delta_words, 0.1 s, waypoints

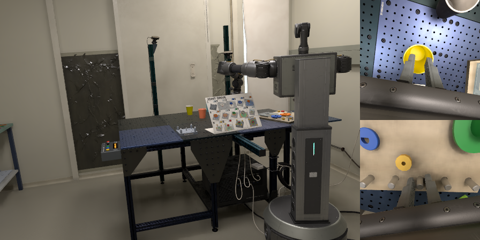R 1024 542 2439, 0 100 -1, 68 0 73, 21. L 470 434 2554, -6 97 24, 97 0 25, 21. Base. Camera 574, -1 20 98, 100 7 0

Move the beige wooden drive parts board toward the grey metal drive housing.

R down 1 tipaway 0 close 21 L right 1 tipaway 0 B500500500
